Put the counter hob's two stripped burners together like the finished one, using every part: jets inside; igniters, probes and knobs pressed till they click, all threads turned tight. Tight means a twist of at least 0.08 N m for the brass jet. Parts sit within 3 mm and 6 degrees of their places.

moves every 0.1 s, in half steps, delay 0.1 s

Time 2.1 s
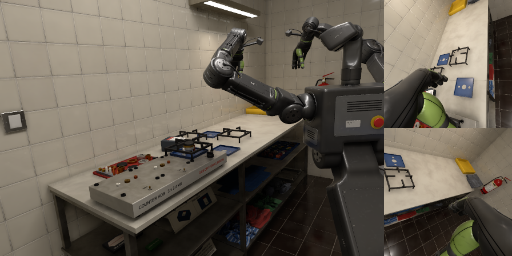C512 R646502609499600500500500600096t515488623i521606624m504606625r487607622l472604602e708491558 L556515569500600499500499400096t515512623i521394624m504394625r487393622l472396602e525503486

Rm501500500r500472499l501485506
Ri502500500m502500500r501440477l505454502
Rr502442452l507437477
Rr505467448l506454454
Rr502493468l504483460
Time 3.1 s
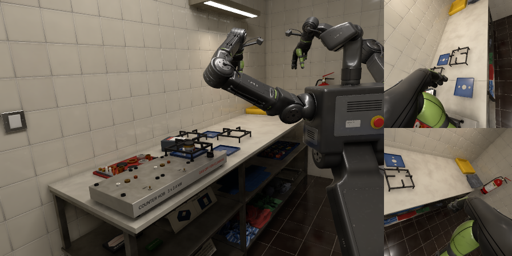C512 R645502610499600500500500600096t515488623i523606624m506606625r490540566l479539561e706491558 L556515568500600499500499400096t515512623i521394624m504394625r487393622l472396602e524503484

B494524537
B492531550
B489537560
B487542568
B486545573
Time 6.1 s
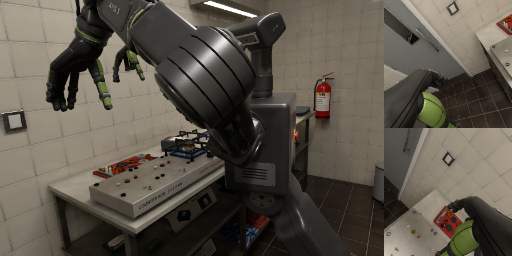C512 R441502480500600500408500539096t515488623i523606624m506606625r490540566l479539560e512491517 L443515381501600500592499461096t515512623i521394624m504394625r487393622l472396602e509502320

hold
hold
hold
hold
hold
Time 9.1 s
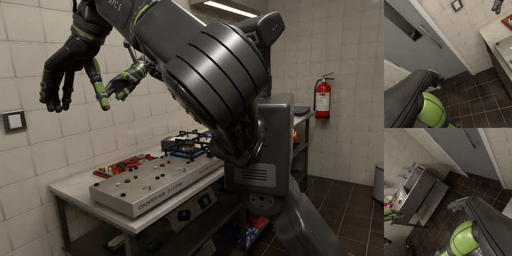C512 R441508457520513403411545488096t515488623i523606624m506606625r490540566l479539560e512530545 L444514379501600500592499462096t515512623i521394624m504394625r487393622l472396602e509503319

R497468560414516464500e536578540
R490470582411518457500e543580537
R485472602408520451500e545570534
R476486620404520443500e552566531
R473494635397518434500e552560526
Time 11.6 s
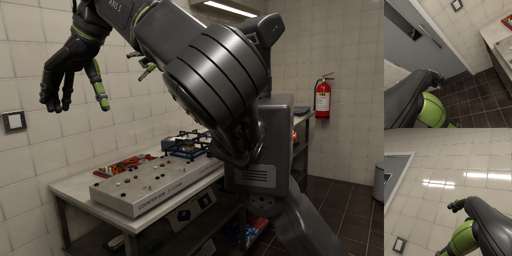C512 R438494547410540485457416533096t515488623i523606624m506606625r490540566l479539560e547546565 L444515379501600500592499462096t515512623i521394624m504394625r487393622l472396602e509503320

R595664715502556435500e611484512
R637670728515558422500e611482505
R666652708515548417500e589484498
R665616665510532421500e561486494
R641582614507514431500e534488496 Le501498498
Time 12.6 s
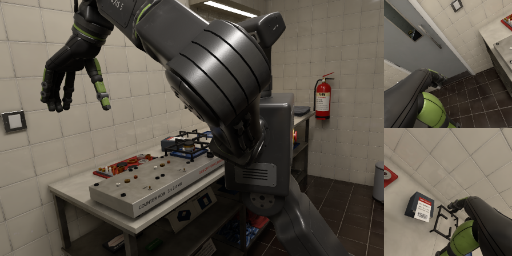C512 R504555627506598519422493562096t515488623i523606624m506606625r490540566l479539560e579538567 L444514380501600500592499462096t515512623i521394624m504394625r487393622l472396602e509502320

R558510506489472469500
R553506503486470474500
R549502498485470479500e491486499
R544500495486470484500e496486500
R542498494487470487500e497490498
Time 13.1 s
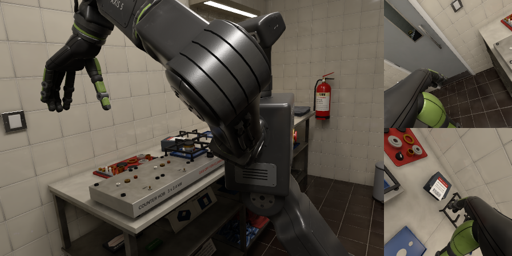C512 R519557628525596511410519538096t515488623i523606624m506606625r490540566l479539560e577536567 L444514380501600500592499462096t515512623i521394624m504394625r487393622l472396602e509502320

R539498492486468489500e491490499
R535496489487468491500e494488498
R531494489489470495500
R526492488489472498500
R524492489491474499500
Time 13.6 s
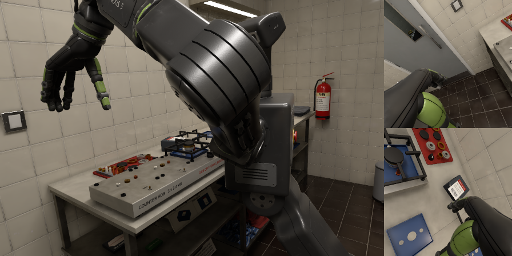C512 R529557625529595508405529508096t515488623i523606624m506606625r490540566l479539560e575533567 L444514380501600500592499462096t515512623i521394624m504394625r487393622l472396602e509502320

R521492490491476499500
R521494490492478502500
R516494489493480503500
R515494491493484503500
R512492493494486501500
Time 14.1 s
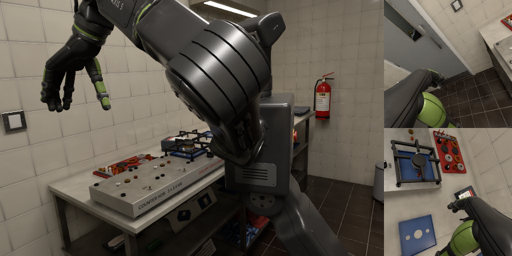C512 R534556623526596507405527486096t515488623i523606624m506606625r490540566l479539560e574532567 L444514380501600500592499462096t515512623i521394624m504394625r487393622l472396602e509502320

R509494494496488502500
R507496493498490503500
R506496494499492502500
R505496496499494502500
hold
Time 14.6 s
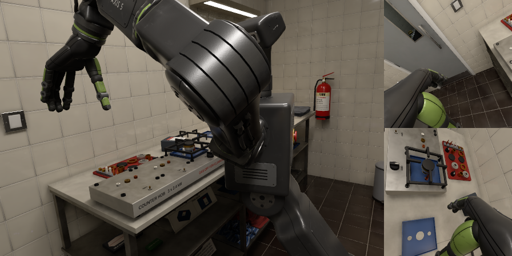C512 R536555622523597507406524476096t515488623i523606624m506606625r490540566l479539560e574531567 L444514380501600500592499462096t515512623i521394624m504394625r487393622l472396602e509502320

hold
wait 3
R500496496
R500494496
hold
hold
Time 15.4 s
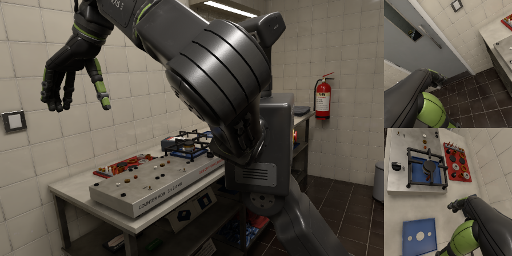C512 R536554622523597506406524475096t515488623i523606624m506606625r490540566l479539560e574531567 L444514380501600500592499462096t515512623i521394624m504394625r487393622l472396602e509502320

hold
R499516497500494500500t500510501i500486501m500489500 L493500481
R499538497500486500500t500512501i500485501m500488500 L486498463
R502560497498480499500t500514501i501487500m500488500e518514497 L479498448
R500572496500474500500t500512500i501489500m500488500e519516500 L477498443
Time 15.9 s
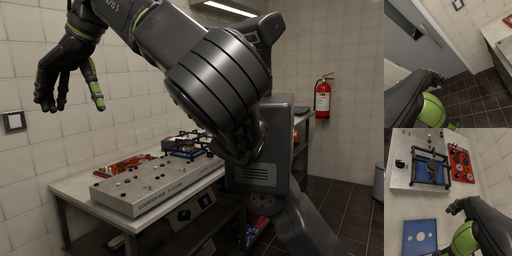C512 R536562622523597508409524467078t515500624i523591625m506595625r490540566l479539560e576534567 L442514374501600500592499462096t515512623i521394624m504394625r487393622l472396602e508506318

R500584496500470500500t500512500i500488500m500488500e514526500 L479500451
R499594497500468500500t500512500i500488500m500488500 L487500465
R501596498500468500500t500511500i500488500m500488500 L495498482
R501596498500468500500t500510500i500488500m500488500 L499498494
R501598498500466500500t500509500i500488500m500488500
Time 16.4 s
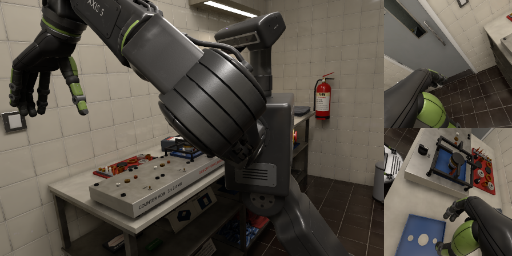C512 R536587621520597515422525442041t515517624i524572626m506575625r490540566l479539560e577540567 L438514366501600500592499462096t515512623i521394624m504394625r487393622l472396602e507509317

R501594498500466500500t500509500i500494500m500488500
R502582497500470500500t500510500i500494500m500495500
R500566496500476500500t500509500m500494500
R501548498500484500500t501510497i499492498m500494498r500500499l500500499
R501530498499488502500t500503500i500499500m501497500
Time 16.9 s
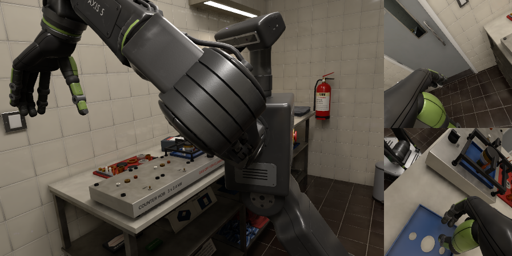C512 R536608621516597519439525425015t515531624i524561625m506562625r490540566l479539560e572547568 L438514366501600500592499462096t515512623i521394624m504394625r487393622l472396602e507509317

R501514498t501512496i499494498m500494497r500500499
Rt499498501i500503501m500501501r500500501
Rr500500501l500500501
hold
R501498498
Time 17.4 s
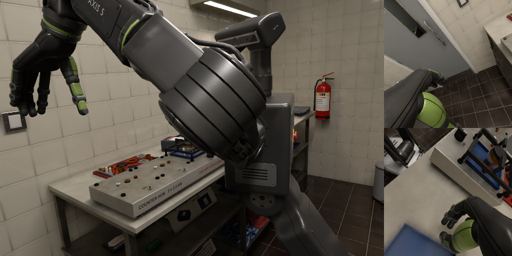C512 R536610621515597519441524423014t515532624i523562625m506562625r490540566l479539560e570548568 L438514366501600500592499462096t515512623i521394624m504394625r487393622l472396602e507509317

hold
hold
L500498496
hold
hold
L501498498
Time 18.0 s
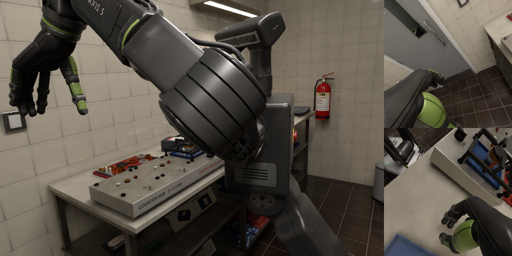C512 R536610621515597519441524423015t515532624i523562626m506562625r490540566l479539560e570548568 L438514366501600500592499462096t515512623i521394624m504394625r487393622l472396602e507509317

hold
R500488500
R503470502
R506450502
R508432503503500499500
R509418504
R511408505
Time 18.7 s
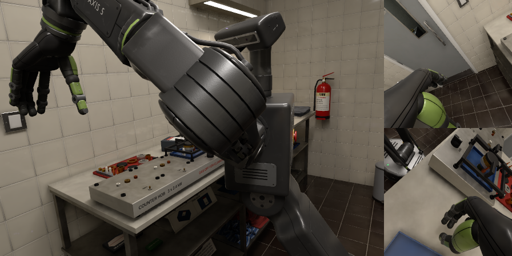C512 R537598622515597520441525423015t515532624i523562626m506562625r490540566l479539560e572543568 L439514366501600500592499462096t515512623i521394624m504394625r487393622l472396602e507509317

R511412505e487464499
R509424504
R507440504
R503456502
R503472499500502500500
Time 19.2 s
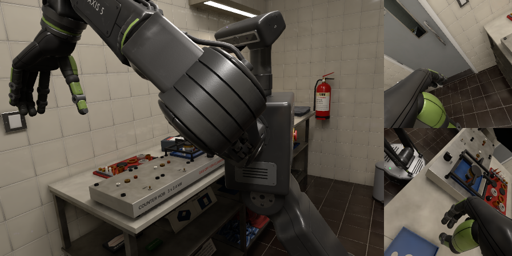C512 R540579624515597520441525423015t515532624i523562626m506562625r490540566l479539560e568536568 L438514366501600500592499462096t515512623i521394624m504394625r487393622l472396602e507509316

hold
hold
hold
R500498500
hold
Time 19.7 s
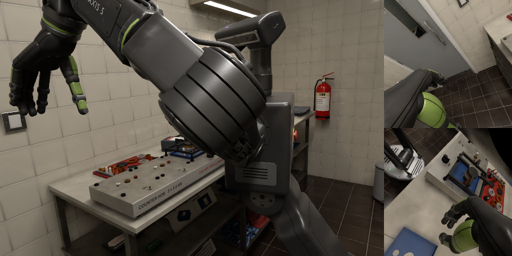C512 R540577624515597519440524424015t515532624i523562626m506562625r490540566l479539560e568535568 L439514366501600500592499462096t515512623i521394624m504394625r487393622l472396602e507509316

B499496500
B497486501
B495475501
B495472501
L510492514 B496480501
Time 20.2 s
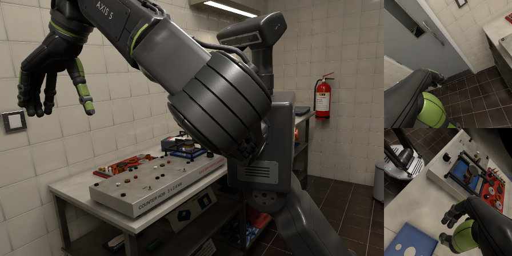C512 R544577630515597520440525424015t515532624i523562626m506562625r490540566l479539560e572535575 L443514372501600500593499462096t515512623i521394624m504394625r487393622l472396602e512509323

hold
hold
hold
hold
hold
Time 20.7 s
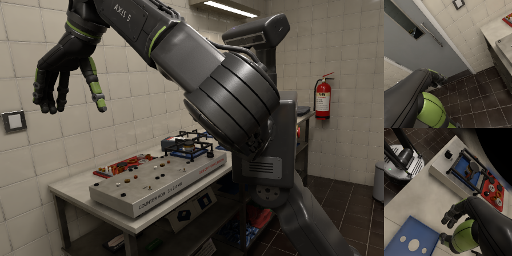C512 R544576631515597520441525424015t515532624i523562626m506562625r490540566l479539560e574535576 L444515372501600501593499462096t515512623i521394624m504394625r487393622l472396602e513510325

hold
hold
hold
hold
hold
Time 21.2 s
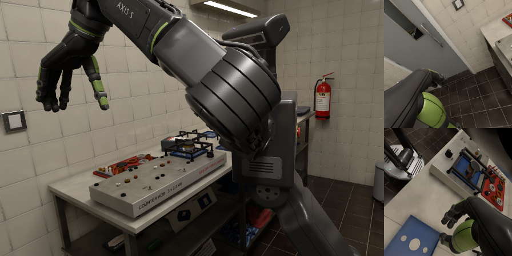C512 R545577633515597519440524423015t515532624i523562626m506562625r490540566l479539560e573535577 L445514375501600500593499462096t515512623i521394624m504394625r487393622l472396602e514509325

R500514496
R501536498
R500558500
R500570500
R501582498
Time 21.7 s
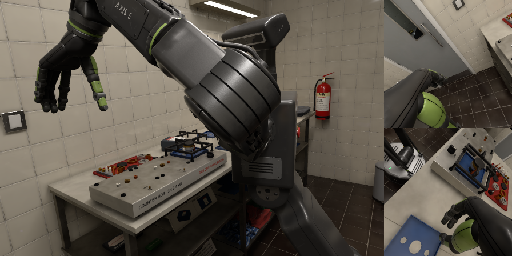C512 R545588633515597519440525424015t515532624i523562626m506562625r490540566l479539560e576540577 L445514374501600500593499462096t515512623i521394624m504394625r487393622l472396602e514509325

R499584497
R499578497
R499564497499498502500
R499546497
R499530497
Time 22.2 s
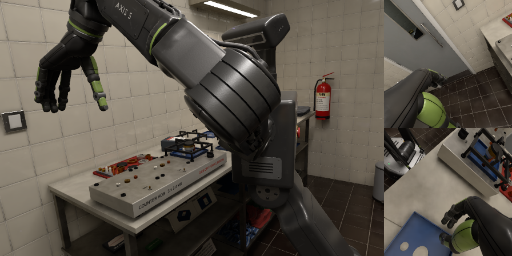C512 R545607632515597519441524423015t515532624i523562626m506562625r490540566l479539560e575547576 L445514374501600500593499462096t515512623i521394624m504394625r487393622l472396602e514509325

R501514498
hold
hold
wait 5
R498506496
R496516495500502500500
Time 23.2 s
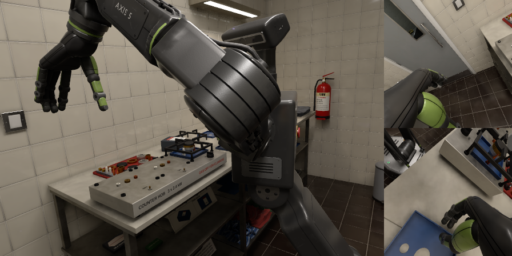C512 R545610632515597519441524423015t515532624i523562626m506562625r490540566l479539560e575548576 L445514374501600500593499462096t515512623i521394624m504394625r487393622l472396602e514509325

R494524494
R494528494
R497532493
R500530496
R501524498
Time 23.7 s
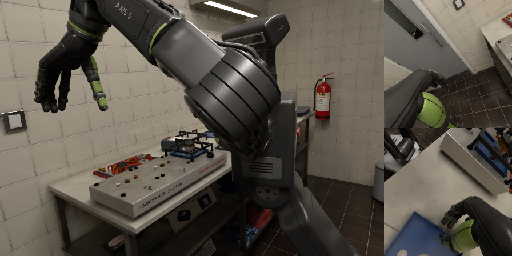C512 R544617631515597519440524424015t515532624i523562626m506562625r490540566l479539560e574552576 L445514374501600500593499462096t515512623i521394624m504394625r487393622l472396602e514509325

R500516500
hold
R502508501501500498500
Ri501504501
Rm501502500
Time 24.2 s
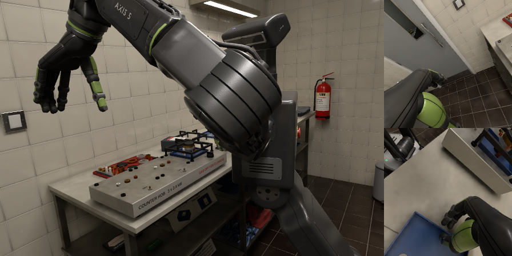C512 R544619630515597519440524424013t515532624i523559624m506560625r490540566l479539560e573552576 L445514374501600500593499462096t515512623i521394624m504394625r487393622l472396602e514509325

Rt500505500i501499501m500497500
hold
Ri500498501m500496501
Rt500499500i500498501m500496500
Ri500498501m500496500
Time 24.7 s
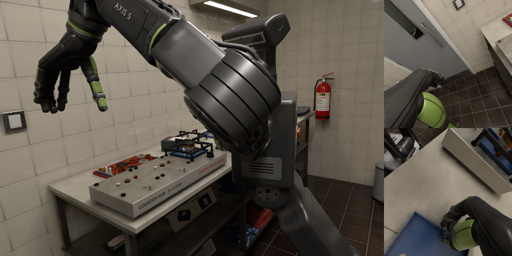C512 R544620631515597519440524424005t515535624i523555624m506557625r490540566l479539560e573553576 L445514374501600500593499462096t515512623i521394624m504394625r487393622l472396602e514509325

Ri501498501m500496500
Ri501499501m500496500
Rt501512497i500498499m500497498r500500499l500500499
Rt504529488i497491495m499490493r500500497l501500497
Rt506542476i496483490m498484488
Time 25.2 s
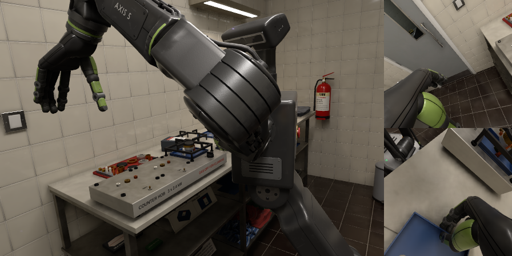C512 R544620631515597519440524424001t515535624i523550625m506551625r490540566l479539560e573553576 L444514374501600500593499462096t515512623i521394624m504394625r487393622l472396602e514509325

Rt507541475i495481489m498482488r500500497l501501497
Rt507541475i496480489m498481488r500500497l501500497
Rr500500497
Rr500500497l500500498
Ri495481490r500500497l500500498
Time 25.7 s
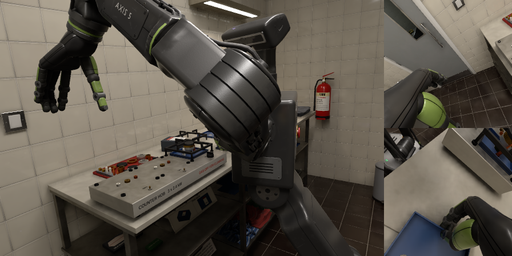C512 R544620631515597519440524424000t515538623i523550624m506551623r491540561l480539555e573553576 L445514374501600500593499462096t515512623i521394624m504394625r487393622l472396602e514509325

hold
Rr500501498l500501498
hold
hold
Rr499501499l500501499
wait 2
Rr500501499l500501499
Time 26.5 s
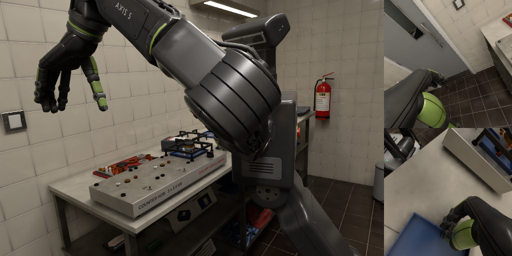C512 R544620631515597519440524424000t515538623i523549624m506551623r490543556l478542551e573553576 L445514374501600500593499462096t515512623i521394624m504394625r487393622l472396602e514509325

hold
hold
Rm498482489r500502499
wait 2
R501488503
R501474503
R500454500
R499438497
R501422498e519464503
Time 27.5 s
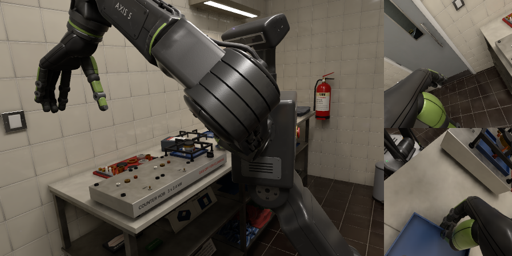C512 R544614631515597519440524423000t515538623i523550624m506551624r490543556l478542551e576549576 L445514375501600500593499462096t515512623i521394624m504394625r487393622l472396602e514509325

R499414494503502499500
R490414486503506499500
R476418475501512498500
R458434459500518500500
R445454446500520500500
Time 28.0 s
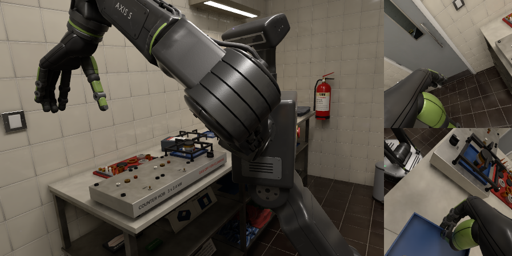C512 R540593628516597518436525428000t515538623i523550624m506551624r490543556l478542551e584542576 L445514374501600500593499462096t515512623i521394624m504394625r487393622l472396602e514509325

R437462438500522500500
R436462437500522500500
R436462437500522500500
R436464437500522500500
R436464437500522500500
